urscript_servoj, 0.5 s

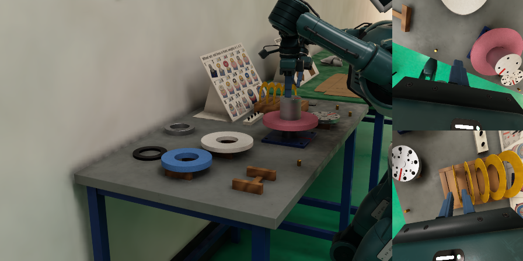R joints 72 86 -77 64 -64 89 -100, 381 -581 122, 10 41 -91, 97 -22 1, 20. L joints 120 4 -105 100 -62 74 89, 350 -57 212, 0 0 -100, 0 -100 0, 0. Torso joints 418. Base. Camera 173 1563 620, 28 -91 -31, -96 -28 -3
servoj([1.2643, 1.5042, -1.3477, 1.1257, -1.1205, 1.5552, -1.7493]) # right
rq_move(209) # right
servoj([2.0860, 0.0774, -1.8261, 1.7540, -1.0902, 1.2996, 1.5456]) # left
rq_move(255) # left
set_torso([0.418])
set_base([0.000, 0.000, 0.0000])

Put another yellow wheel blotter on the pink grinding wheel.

servoj([1.2622, 1.5022, -1.3484, 1.1215, -1.1196, 1.5534, -1.7527]) # right
rq_move(255) # right
